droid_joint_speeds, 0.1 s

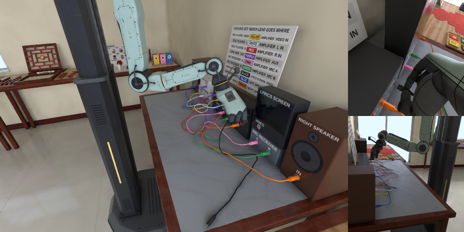R joints 23 -7 114 -14 -82 66, 475 -191 895, 26 24 -93, 13 -97 -22, 0, tips 24 44 128, 25 68 129, 8 54 75, -14 52 67. Torso joints 763. Base. Camera 100 -817 1310, 12 87 -49, 98 -17 -6

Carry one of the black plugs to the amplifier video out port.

[-0.01, 0.04, -0.04, 0.00, 0.00, 0.01, 1.00, 0.000, 0.000, 0.000, 0.000, 0.000, 0.000, 0.000, 0.000, 0.000, 0.000, 0.000, 0.000, 0.000, 0.000, 0.000, 0.00]
